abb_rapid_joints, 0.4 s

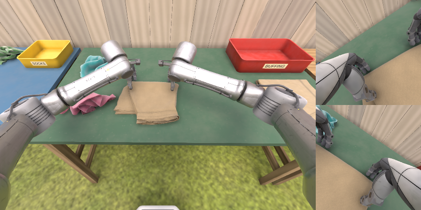R joints 60 33 -59 94 41 -80 70, 726 -69 38, -11 8 -99, 99 -1 -11, 64, tips 12 10 134, 25 91 136, 7 91 135, -11 91 131. L joints 53 36 -49 94 40 -80 59, 735 133 38, -11 -8 -99, -99 1 11, 64, tips 12 -11 134, 25 -91 135, 7 -91 135, -12 -91 132. Torso joints 649. Base. Head 0 49. Camera 135 0 545, 66 0 -75, 0 -100 0
T_ROB_R: MoveAbsJ [60.1,33.2,-59.1,93.8,40.9,-79.7,69.6], vmax, fine, tool0;
T_ROB_R: g_MoveTo 64.4;
T_ROB_R: Set_thumb [12.0,10.4,134.2];
T_ROB_R: Set_index [24.8,90.9,136.0];
T_ROB_R: Set_middle [6.7,91.1,135.4];
T_ROB_R: Set_ring [-11.4,91.3,131.3];
T_ROB_L: MoveAbsJ [53.5,35.7,-49.0,94.1,40.2,-80.2,58.7], vmax, fine, tool0;
T_ROB_L: g_MoveTo 63.6;
T_ROB_L: Set_thumb [12.1,-11.1,134.0];
T_ROB_L: Set_index [24.7,-91.1,135.2];
T_ROB_L: Set_middle [6.6,-90.7,135.2];
T_ROB_L: Set_ring [-11.7,-91.2,131.5];
Set_torso [649.3];
Set_base [0.0,0.0,0.0];
Set_head [0.0,48.6];

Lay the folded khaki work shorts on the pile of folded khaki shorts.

T_ROB_R: MoveAbsJ [59.5,33.1,-59.3,93.6,40.2,-79.1,69.6], vmax, fine, tool0;
T_ROB_R: g_MoveTo 64.2;
T_ROB_R: Set_thumb [12.3,10.3,134.2];
T_ROB_R: Set_index [24.7,90.3,136.0];
T_ROB_R: Set_middle [6.1,91.3,135.4];
T_ROB_R: Set_ring [-11.4,90.8,131.4];
T_ROB_L: MoveAbsJ [53.0,35.6,-49.2,93.9,39.7,-79.7,58.7], vmax, fine, tool0;
T_ROB_L: g_MoveTo 63.8;
T_ROB_L: Set_thumb [12.3,-11.2,133.9];
T_ROB_L: Set_index [24.6,-90.6,135.1];
T_ROB_L: Set_middle [6.5,-90.5,135.2];
T_ROB_L: Set_ring [-11.7,-91.4,131.5];
Set_base [-0.1,0.0,0.0];
Set_head [0.1,48.7];
